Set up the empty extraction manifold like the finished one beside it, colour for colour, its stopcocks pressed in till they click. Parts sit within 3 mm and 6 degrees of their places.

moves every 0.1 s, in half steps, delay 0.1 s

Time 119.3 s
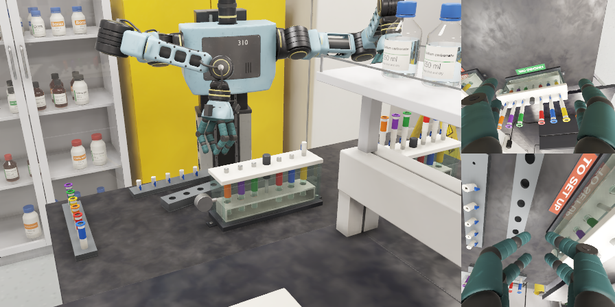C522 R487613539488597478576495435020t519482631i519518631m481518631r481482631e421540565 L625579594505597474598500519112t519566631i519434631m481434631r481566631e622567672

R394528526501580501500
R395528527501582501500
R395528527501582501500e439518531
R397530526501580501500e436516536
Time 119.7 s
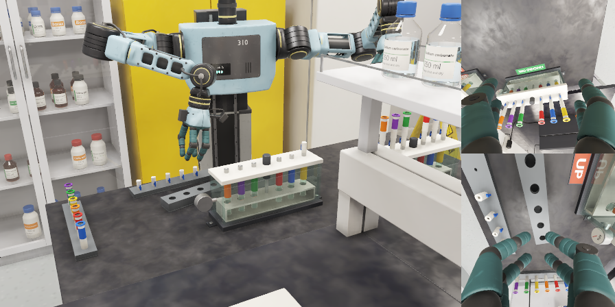C522 R470618543479597486540495408020t519482631i519518631m481518631r481482631e410543569 L625579594505597474598500519112t519566631i519434631m481434631r481566631e622567672

R394530526501580501500
R392530527501580501500
R391530528500580503500
R391532528501580501500
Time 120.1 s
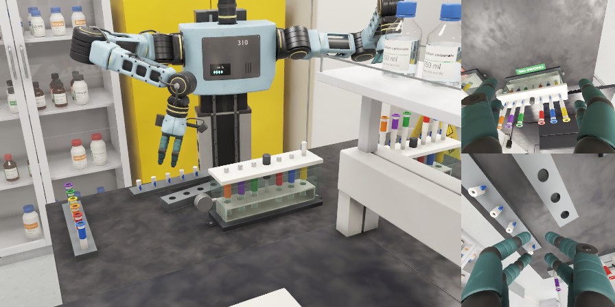C522 R453623547475597497495496400020t519482631i519518631m481518631r481482631e398546576 L625579594505597474598500519112t519566631i519434631m481434631r481566631e622567672

R392534527501576501500
R397536526501570501500
R417536521500556503500
R441534515500540503500
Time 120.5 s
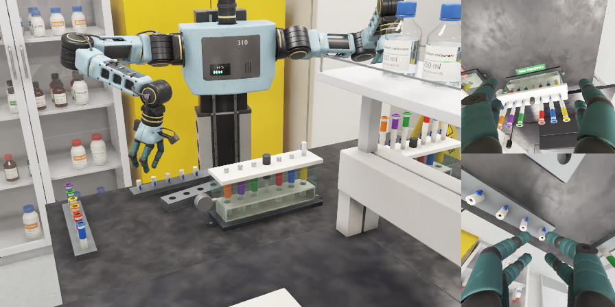C522 R435629551476597509453497412020t519482631i519518631m481518631r481482631e387552586 L625579594505597474598500519112t519566631i519434631m481434631r481566631e622567672

R467522508
R486512505
hold
hold
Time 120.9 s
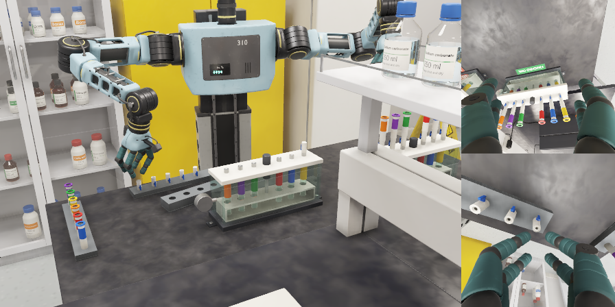C522 R428633553477597513439496421020t519482631i519518631m481518631r481482631e384555591 L625579594505597474598500519112t519566631i519434631m481434631r481566631e622567672

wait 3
R500500500
hold
R501500501
hold
